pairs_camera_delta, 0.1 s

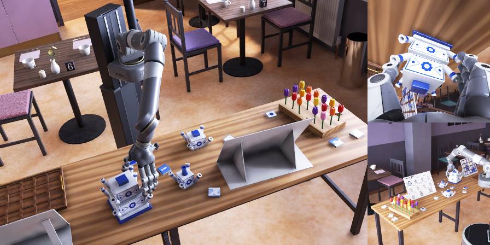R -206 246 1639, -20 86 47, 71 46 -53, 150, tips 0 -87 175, 30 77 179, 0 87 178, -30 88 178. Base. Camera 1296, -10 -79 -60

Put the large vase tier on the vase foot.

position x=+0 y=+0 z=+0 rotation rx=+0.0 ry=+0.0 rz=+0.0 grip=+2 thumb thumb_x=+0 thumb_y=-6 thumb_z=+1 index index_x=+0 index_y=+8 index_z=+0 middle middle_x=+0 middle_y=+2 middle_z=+1 ring ring_x=+0 ring_y=+3 ring_z=+0
